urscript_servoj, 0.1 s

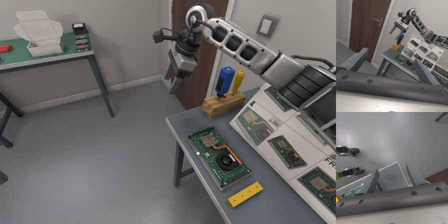R joints 75 28 -60 80 -99 91 -46, 542 -94 217, 10 34 -93, 99 3 12, 66. L joints -20 14 53 136 -67 85 -39, 293 265 268, 61 -79 -7, -77 -61 18, 110. Torso joints 482. Base. Head -10 45. Camera 121 -14 506, 70 -12 -71, -17 -98 0
servoj([1.3053, 0.4889, -1.0449, 1.4012, -1.7222, 1.5836, -0.7948]) # right
rq_move(102) # right
servoj([-0.3505, 0.2499, 0.9188, 2.3743, -1.1715, 1.4782, -0.6792]) # left
rq_move(0) # left
set_torso([0.482])
set_base([0.000, 0.000, 0.0000])
set_head([-0.1743, 0.7862])

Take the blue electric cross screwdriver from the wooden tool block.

servoj([1.3060, 0.4868, -1.0458, 1.3990, -1.7227, 1.5844, -0.7948]) # right
servoj([-0.3510, 0.2496, 0.9197, 2.3738, -1.1717, 1.4782, -0.6795]) # left
set_base([0.013, -0.001, -0.1033])
set_head([-0.1762, 0.7860])
